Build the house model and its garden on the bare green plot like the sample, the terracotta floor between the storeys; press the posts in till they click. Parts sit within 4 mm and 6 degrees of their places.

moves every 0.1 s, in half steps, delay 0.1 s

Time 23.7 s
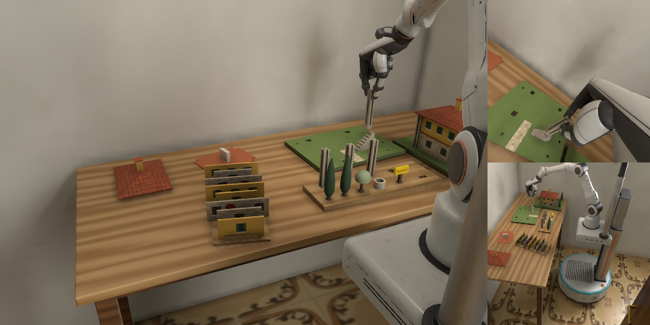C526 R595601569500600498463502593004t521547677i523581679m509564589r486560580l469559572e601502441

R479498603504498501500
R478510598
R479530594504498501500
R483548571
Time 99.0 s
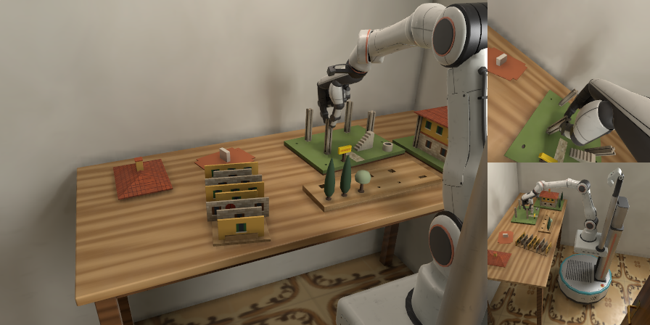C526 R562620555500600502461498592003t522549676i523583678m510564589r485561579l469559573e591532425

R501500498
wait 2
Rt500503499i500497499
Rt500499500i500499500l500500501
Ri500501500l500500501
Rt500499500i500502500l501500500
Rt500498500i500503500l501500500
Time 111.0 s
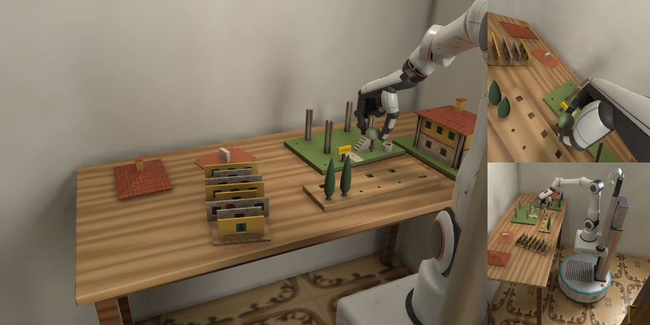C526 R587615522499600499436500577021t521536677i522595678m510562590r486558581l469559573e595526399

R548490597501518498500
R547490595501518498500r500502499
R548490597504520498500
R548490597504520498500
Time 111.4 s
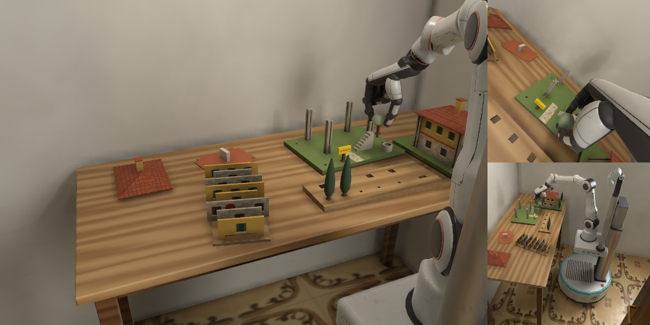C526 R598613543499600498447501585022t521536677i522595678m510564589r486561580l469560572e599529417

R546496596504518498500
R545508595504518498500
R543526588504518498500
R538548575503514500500
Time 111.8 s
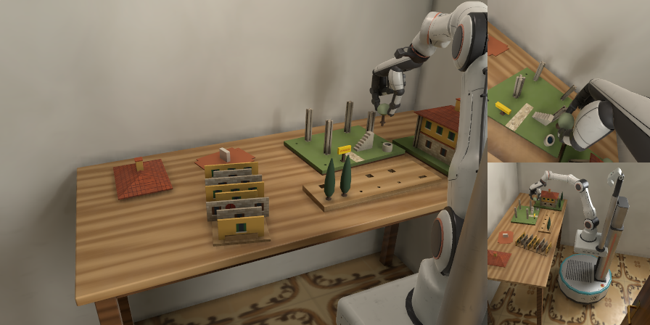C526 R608614565499600498459501591022t521536677i522595678m510564589r486561579l469560572e604537435

R529562558503510500500
R516566533504506498500
R504554511
R499536502504502498500
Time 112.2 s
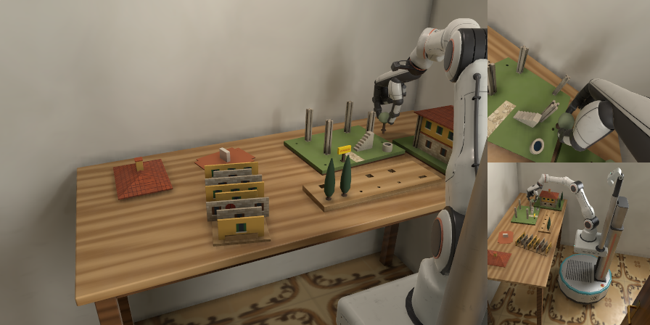C526 R613627575499600498465502594022t521536677i522595678m510564589r486561579l469560572e607546447

R498522499
hold
hold
hold
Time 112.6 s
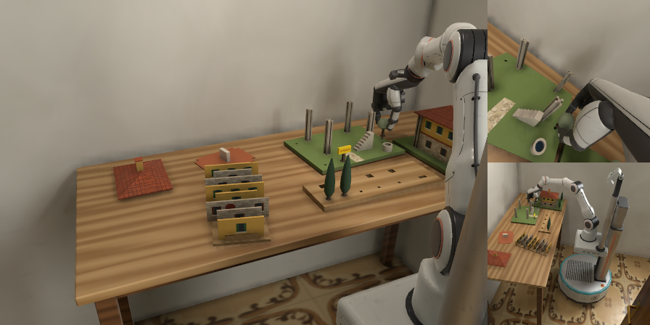C526 R613631576500600499466501594022t521536677i522595678m510564589r486561579l469560572e607546448

hold
hold
R497498497
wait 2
R500496497
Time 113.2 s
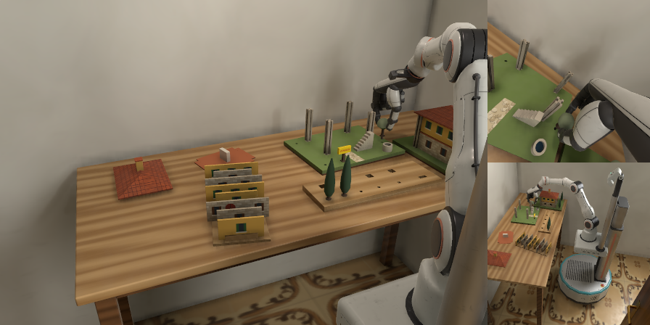C526 R613631576500600499466500594022t521536677i522595678m510564589r486561579l469560572e607546448

hold
hold
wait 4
R501500496504500501500
R502504494506500502500
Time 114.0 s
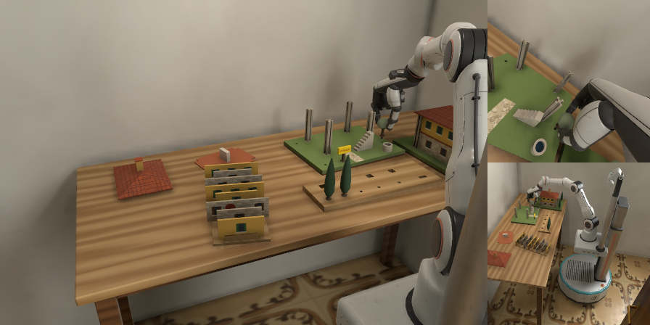C526 R613631576500600499466500594022t521536677i522595678m510564589r486561579l469560572e607546447

R502508494
R501510496503500500500
R500510497
R500508497
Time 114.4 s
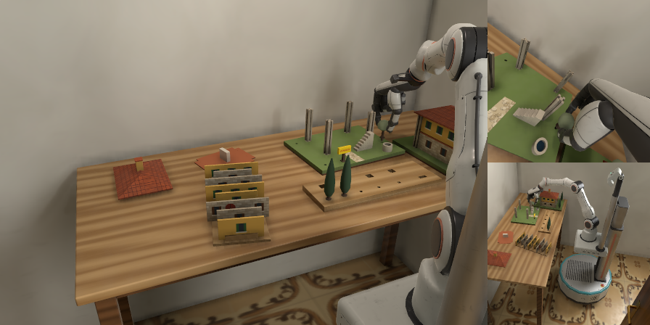C526 R613633575499600502466497594022t521536677i522595678m510564589r486561579l469560572e607545446

R500508497
R500506497
R500502500
hold
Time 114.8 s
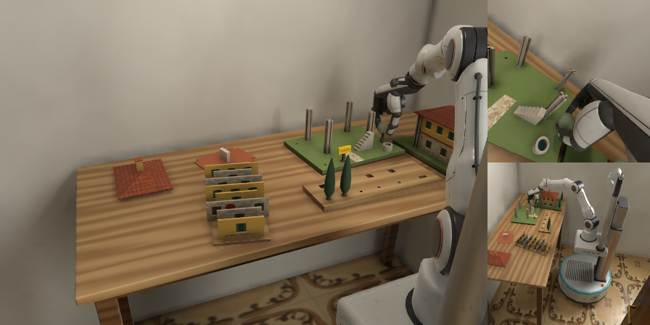C526 R613635575499600503466497594022t521536677i522595678m510564589r486561579l469560572e607545446

R500498497
hold
hold
R498502499
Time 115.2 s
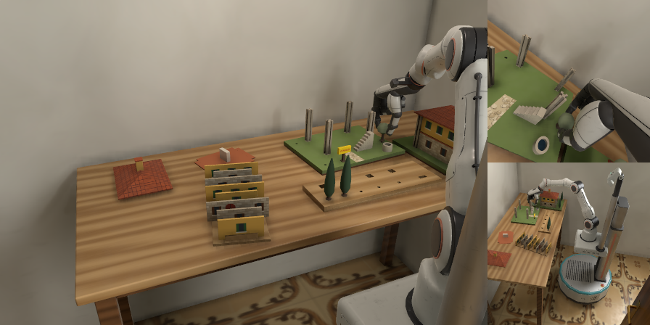C526 R613636575499600503466497594022t521536677i522595678m510564589r486561579l469560572e607545447

R498506499
R498506499
R500504497
R500502497
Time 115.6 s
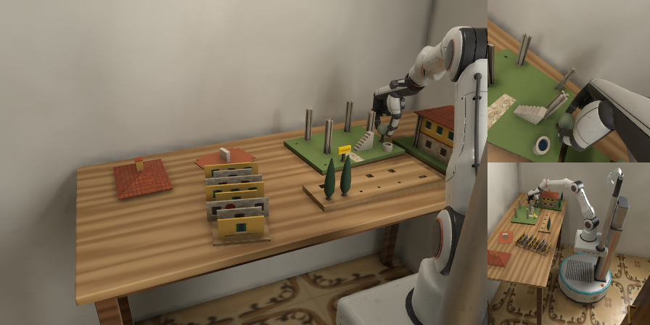C526 R613637575499600503466497594022t521536677i522595678m510564589r486561579l469560572e608546447

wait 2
Rt500504499i500496499
Rt499500500i500499500
Rt500499500i500501500
Rt500498500i500502500
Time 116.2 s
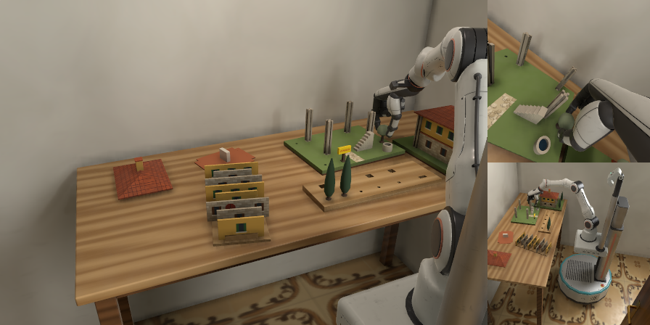C526 R613637575499600503466497594023t521536677i521596678m510564589r486561579l469560572e608546447

Rt500498500i500502500
Rt500497500i500503500
Rt500493500i500508500m500499506r500497504l501497503
Rt500494500m500499508r500496505l500498504
Rm499499508r500497509l501497508
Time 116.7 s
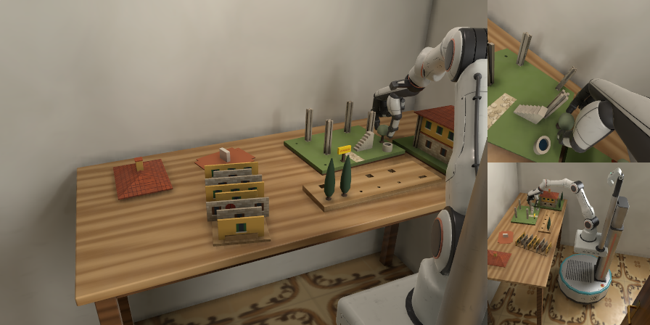C526 R613637575499600503466497594029t521531677i521601679m510563590r486560580l469559573e608546447

Rt500499500m499500509r500499506l501499504
Rm500500508
Rm500500503r500500503l500500502
Rm500500503r500500503
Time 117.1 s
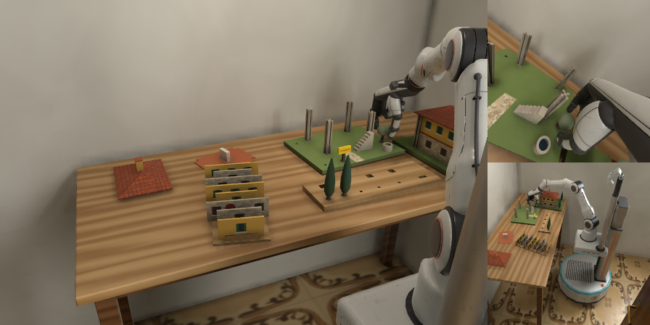C526 R613637575499600503466497594035t521527677i521606679m509562602r486557588l469557579e608546447

Rr500500503l500500502
Rr500500503l501500502
Rm500500501l501500502
R500488497
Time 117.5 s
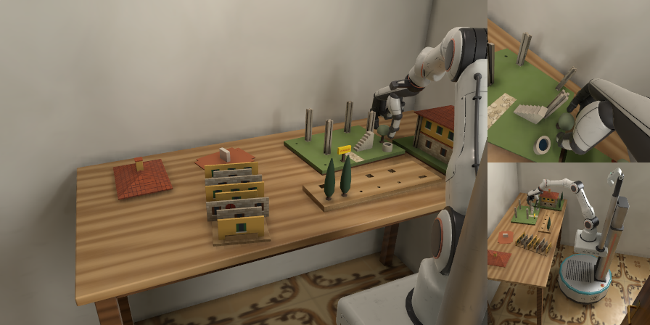C526 R613637575499600503466497594035t521527677i521606679m509562605r486557593l470556582e608546447

R500470497l500499502
R495446496
R491426492500502500500
R476416482500504500500
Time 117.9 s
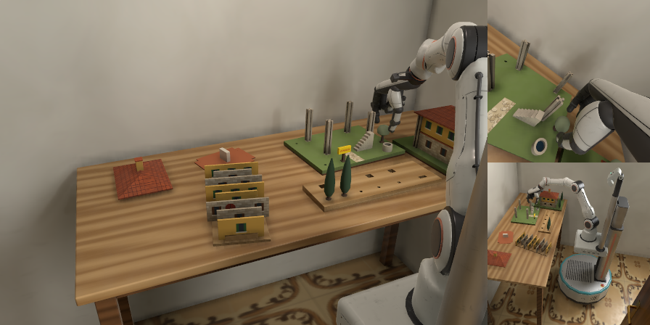C526 R613629575499600503466497594035t521527677i521606679m509562605r486557593l469555585e607544445

R455416466500508500500
R440430453498510499500
R428444442498512499500
R426462435497514500500
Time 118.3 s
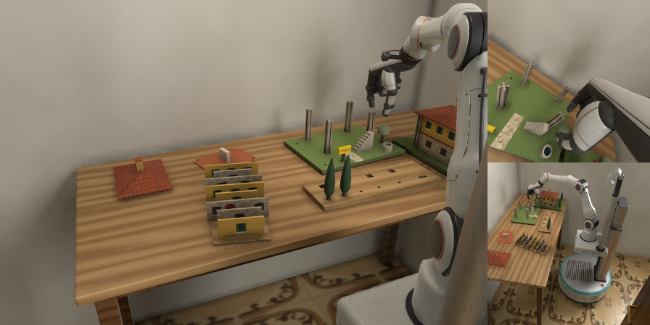C526 R603613567499600503472497596035t521527677i521606679m509562605r486557593l469555585e602537435

R424472428497514500500
R425480421497514500500
R431486418497514500500
R435488414497514500500
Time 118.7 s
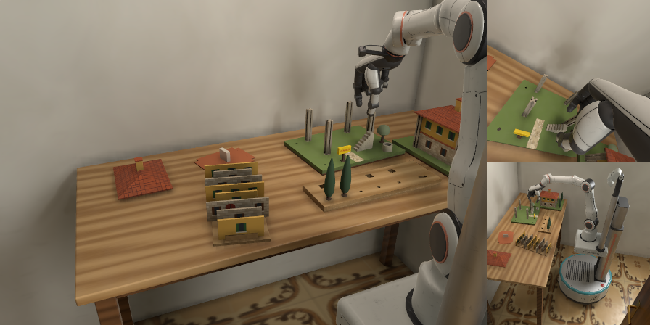C526 R586608551499600503484497599035t521527677i521606679m509562605r486557593l469555585e595529418

R442488412497514500500
R446488407497514500500
R448488404497514500500
R454488404496514499500
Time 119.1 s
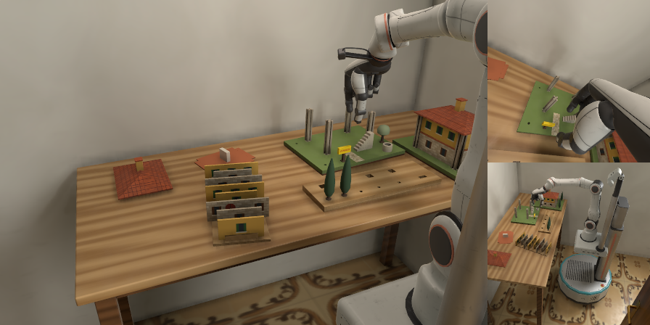C526 R573605532500600503495497600035t521527677i521606679m509562605r486557593l469555585e593526398

R459490401496514499500
R465490397494516500500
R470490397494516500500
R476496400494514500500
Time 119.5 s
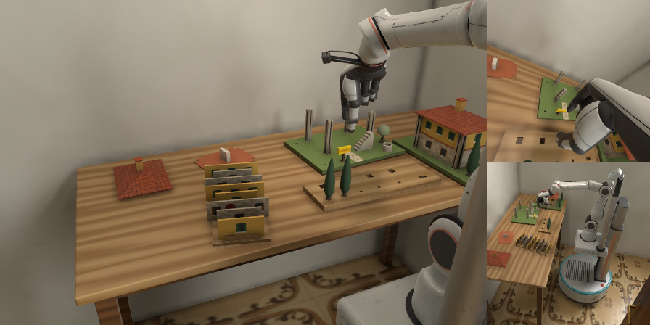C526 R565603510500600502507498600035t521527677i521606679m509562605r486557593l469555585e598526379

R481510406494514500500
R488526426494512500500
R494538452496506499500
R498538475496502499500
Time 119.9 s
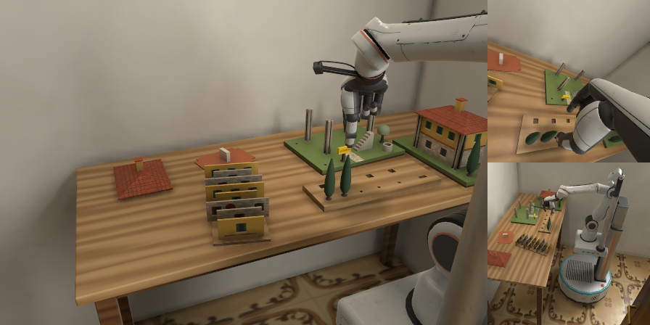C526 R561606492500600502517498599035t521527677i521606679m509562605r486557593l469555585e607530366

R499526492
R500516497
R501510498
R501506498
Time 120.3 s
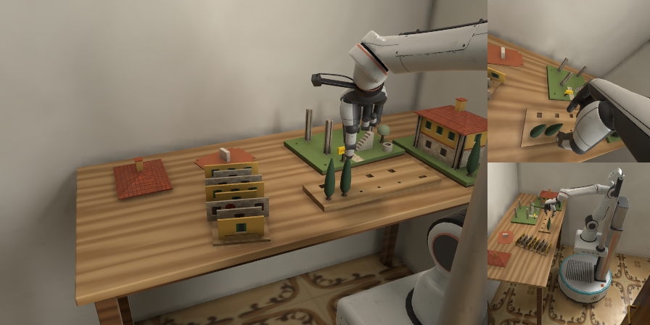C526 R561611489500600501517499598035t521527677i521606679m509562605r486557593l469555585e608531365

hold
hold
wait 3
R503500503
hold
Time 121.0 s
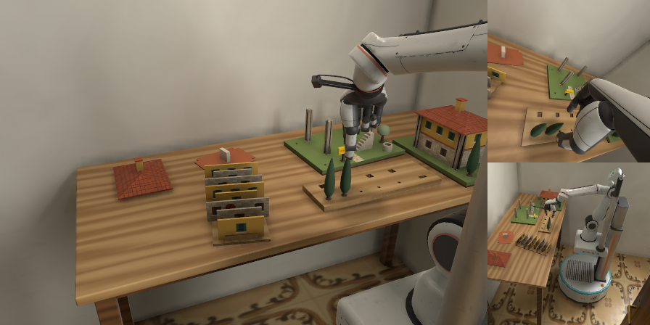C526 R561612489500600500517500598035t521527677i521606679m509562605r486557593l469555585e608531365

hold
hold
R500514503t500506500i500493500
R502532504
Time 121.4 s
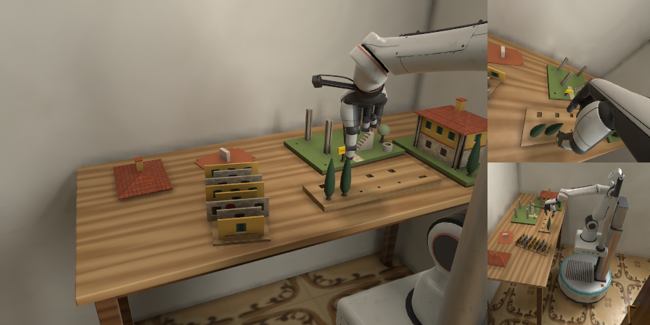C526 R561612490500600500517500598035t521528677i521606679m509562605r486557593l469555585e608531366

R503540503500502500500i500493500
R502538501t500505500i500495500
R500538500502500501500t500502499i500495499
R501538498t501506499i501492498m500500497r500500497l501501497
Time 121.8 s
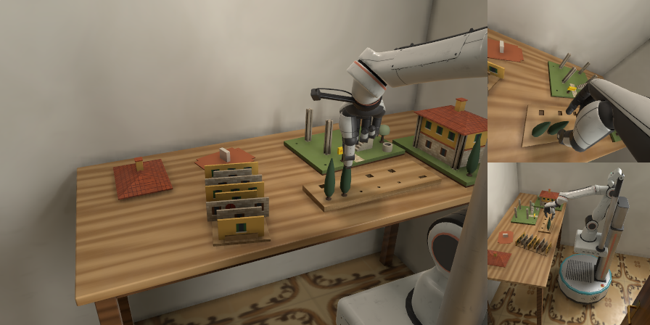C526 R561621490500600500518500598024t521535677i522597679m509562605r486557593l469555585e607530368

R503532500t500499500i499499500m500500501r499500500l501500500
R502524501t500503500i500497500m500500499r500500499l501500499
R500512500t500505499i500495499m500500496r500501496l500501497
Rt500500501i500502500m500500501r500500501l500500501
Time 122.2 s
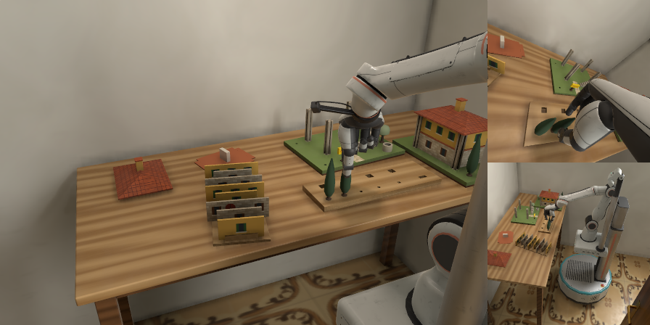C526 R561627490500600500518500598019t521537676i522593678m509562604r486557592l470556583e606529370

Rt500498501
Rr500500503l500500502
Rt500503500i499498500r500500501l500500501
Rt500507500i499495500
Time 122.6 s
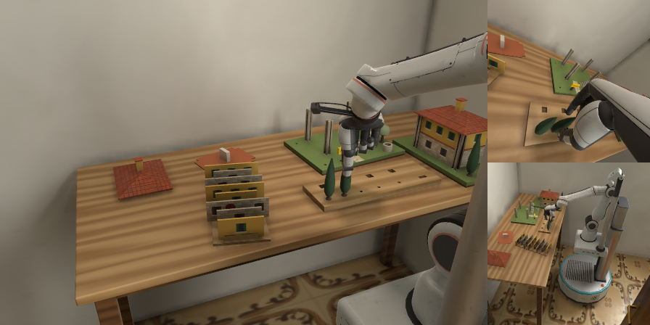C526 R561627490500600501518499598020t521537677i522596678m509562605r486557593l470556584e606529370

Ri500495500
Rt500506500i500495500
Rt500505500i501495500
Rt500505500i501495500
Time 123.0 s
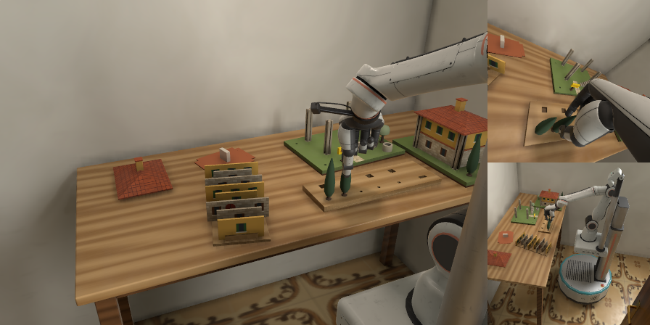C526 R561627490500600501518499598010t522545677i522590678m509562605r486557594l469556585e606529370

Rt500505500i501495500
Rt500501499i500499499
Rt500504498i500495498m500500499r500500499l501500499
Rt500508497i500492497m500499495r500500496l501501496
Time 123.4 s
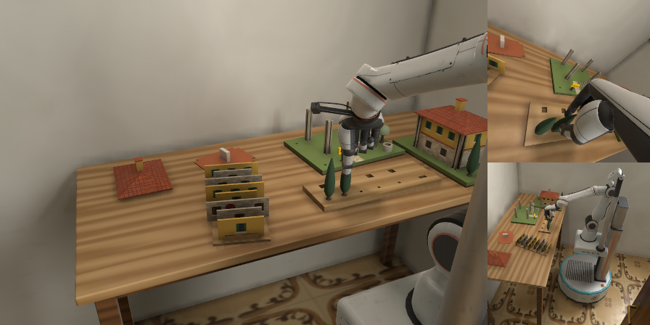C526 R561627490500600501518499598006t522547677i522587678m509562605r486557594l469556585e606529370

Ri501493498
R500488500m500500495r500500496l501501496
R500474500t501507498m500500495r500500496l501501497
R500460503r500500496l501501497
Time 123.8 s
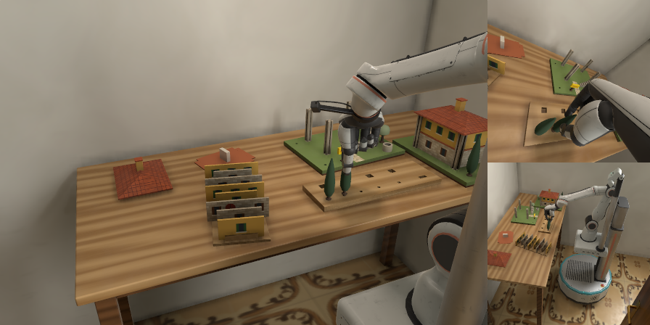C526 R561626490500600501518499598004t521548676i522586678m509562600r486557589l470557580e606529369

R498452509500498500500m500500496r500501496l500501497
R492440530500492500500m500500496r500501496l500500497
R484438555498486499500m500500496r500501496l500501497
R477450581498480499500m500500496r500501496l500501497
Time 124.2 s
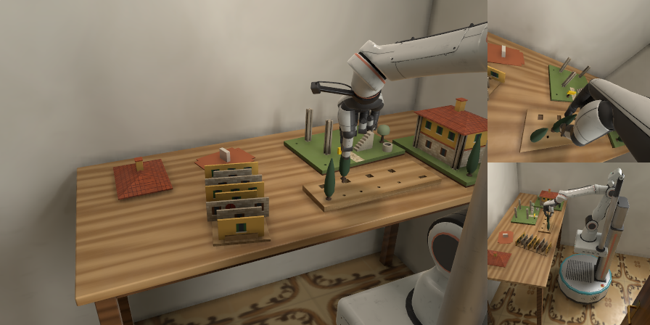C526 R560614495500600501514499599004t521548676i523586678m509562594r486558584l470558576e606529369

R474472594500476500500
R473488601502474501500m500501497r499502498l500501498
R473496601502474501500
R473498604503474503500m500502498r499502499
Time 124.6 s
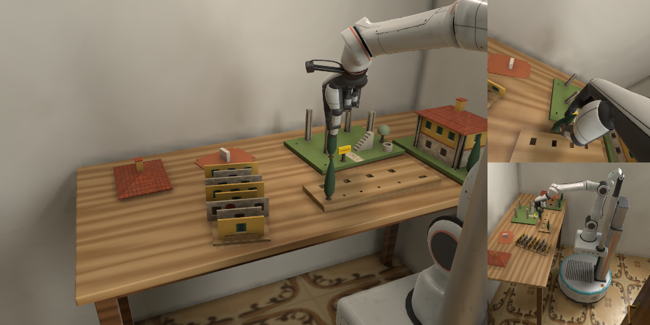C526 R554609515501600499496501600005t521548676i523586678m510562590r486559580l469559573e597526385

R474498602503474503500
R476498601503474503500
R474498602503474503500
R476500601503474503500
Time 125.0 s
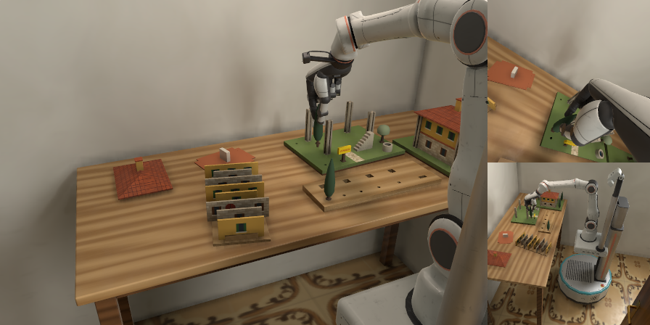C526 R548609538501600498475502597005t521548676i523586678m510564589r486560580l469560573e590527407

R476500601505474504500
R476498604505474504500
R477502602503474503500
R478516595503476503500
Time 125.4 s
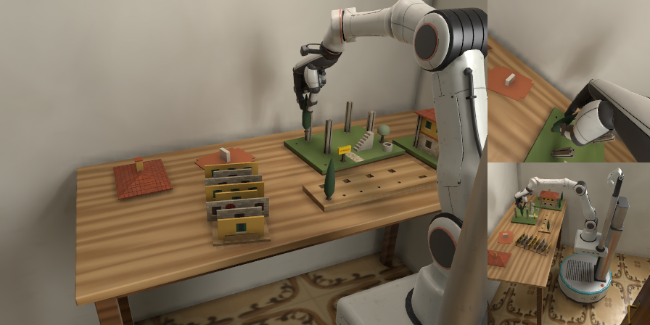C526 R542609561500600498456502590005t521548676i523586678m510564589r486560580l469560573e585535430

R482534585503478503500
R488546556503486503500
R492552527503492503500
R495542509
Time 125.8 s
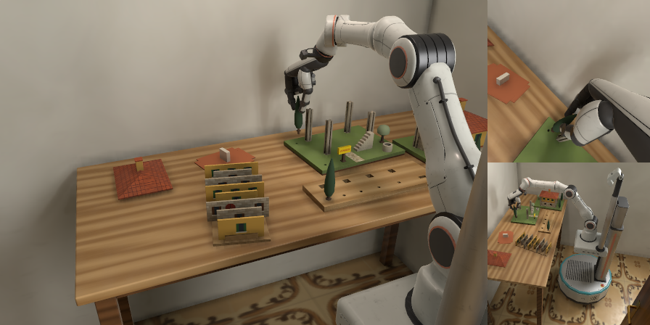C526 R538617576500600498444501583005t521548676i523586678m510564589r486560580l469560573e583548450

R500528500
R500512497
R501502498
hold
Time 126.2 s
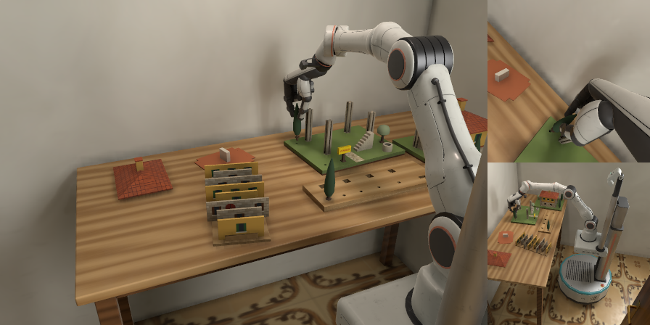C526 R538622577500600499443500582005t521548676i523586678m510564589r486560580l469560573e582550452

hold
Rt502507499r500501499
hold
R501498496
hold
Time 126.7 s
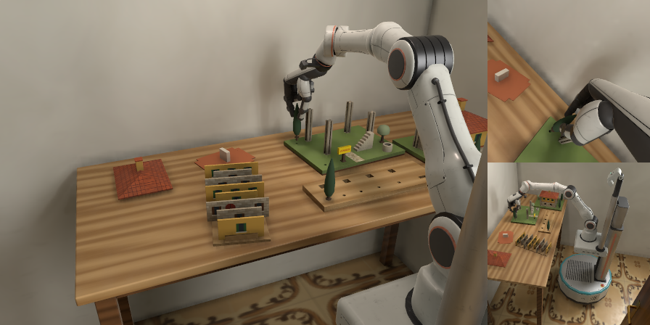C526 R538622577499600500443500582006t522548677i523586678m510564589r486561580l469560573e582549452

hold
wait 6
R502500494502500501500
R504504493505500504500
R504506493
